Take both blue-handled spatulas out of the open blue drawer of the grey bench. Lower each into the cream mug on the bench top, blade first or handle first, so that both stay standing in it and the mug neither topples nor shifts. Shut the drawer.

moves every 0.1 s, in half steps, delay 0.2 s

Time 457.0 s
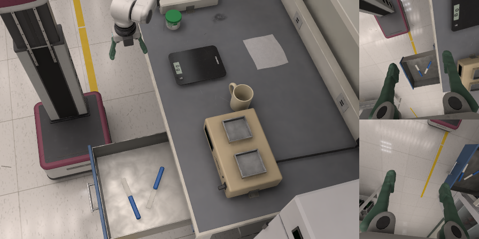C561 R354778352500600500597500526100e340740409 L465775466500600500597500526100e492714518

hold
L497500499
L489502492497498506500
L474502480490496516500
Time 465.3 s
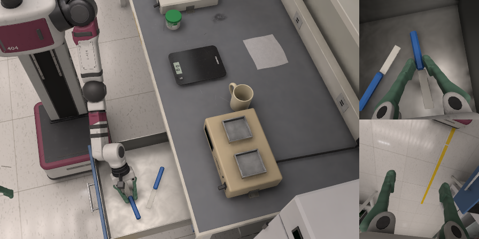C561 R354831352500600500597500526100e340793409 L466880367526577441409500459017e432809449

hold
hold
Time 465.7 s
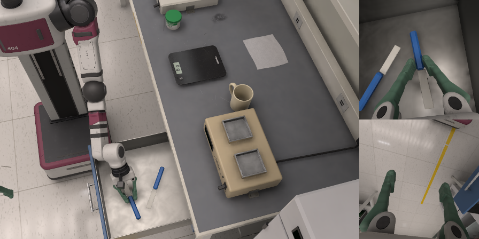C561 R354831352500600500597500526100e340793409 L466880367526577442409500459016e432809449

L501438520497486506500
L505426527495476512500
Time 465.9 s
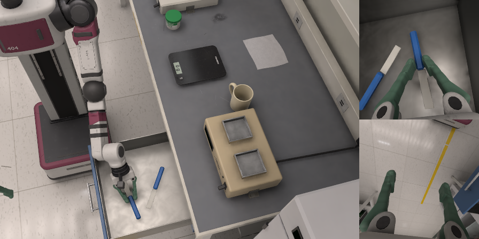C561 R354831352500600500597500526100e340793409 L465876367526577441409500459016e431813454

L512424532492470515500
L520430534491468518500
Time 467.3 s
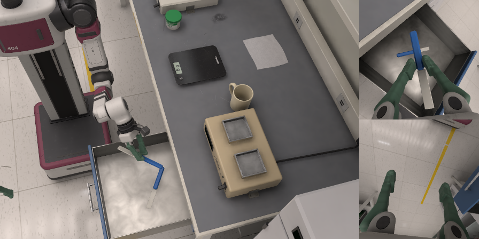C561 R354831352500600500597500526100e340793409 L479835397538578451474458413016e437822473

L527476542490466516500
L527478542490468516500
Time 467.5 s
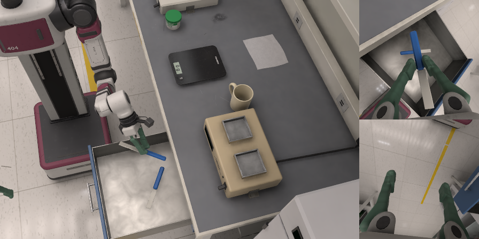C561 R354831352500600500597500526100e340793409 L481832402539579453488454412016e441822475

L529482541490468516500
L530484541490468516500
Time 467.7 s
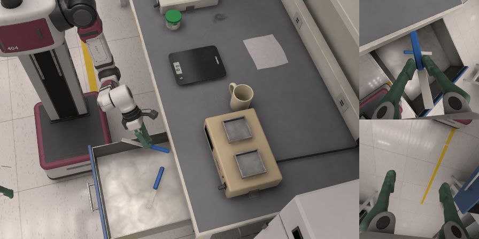C561 R354831352500600500597500526100e340793409 L484829407540580455502450413016e445821478

L532484540490468516500
L536484538491468518500
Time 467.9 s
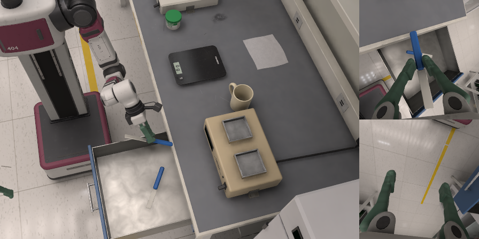C561 R354831352500600500597500526100e340793409 L487827412541580457516447417016e451820481

L537486537491468518500
L536486538491468518500
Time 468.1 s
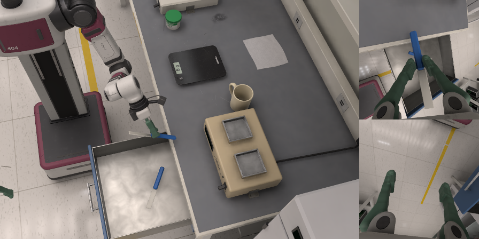C561 R354831352500600500597500526100e340793409 L491825416541581459529446421016e458818486

L535486536493468517500
L535486536496468518500
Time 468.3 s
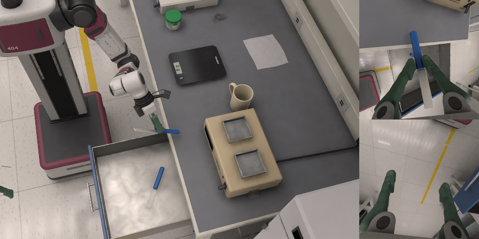C561 R354831352500600500597500526100e340793409 L495824420540583461542446427016e466814491

L536484533496468518500
L535482532496468518500
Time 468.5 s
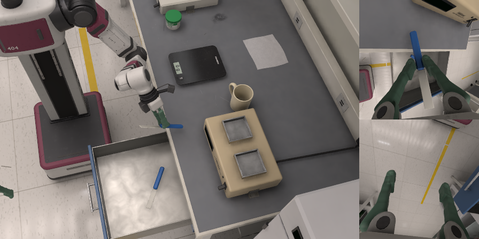C561 R354831352500600500597500526100e340793409 L499822424539585464554447434016e473808496

L535478529495466516500
L535474524496464514500
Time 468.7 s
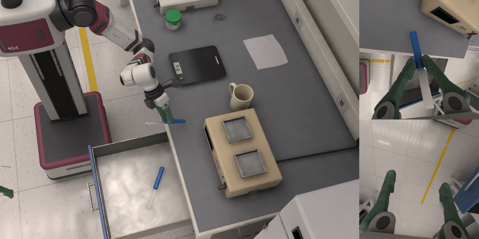C561 R354831352500600500597500526100e340793409 L503821428537587467565451443016e481800501

L539470518493466513500
L542466512490466512500
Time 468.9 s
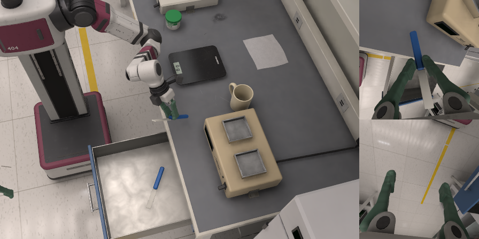C561 R354831352500600500597500526100e340793409 L507818431536588471575454453016e486792504

L546462505487466509500
L549460499484468508500
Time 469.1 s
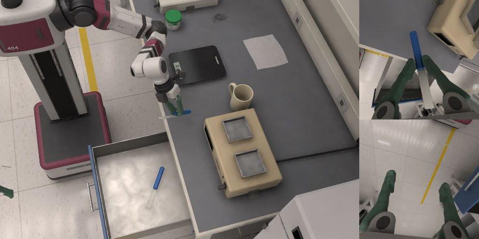C561 R354831352500600500597500526100e340793409 L512815432536589473583456464016e490782507

L554456496482468509500
L560456493481470510500
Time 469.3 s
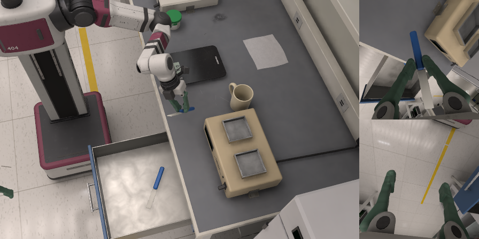C561 R354831352500600500597500526100e340793409 L517811433536589473588458478016e493774508

L564458493478472509500
L568460496478472509500
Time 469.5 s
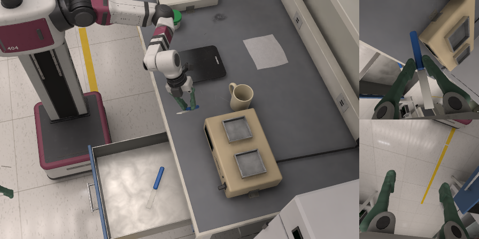C561 R354831352500600500597500526100e340793409 L523806432536589472592461492016e495766509

L572464503476474510500
L575468510474476511500
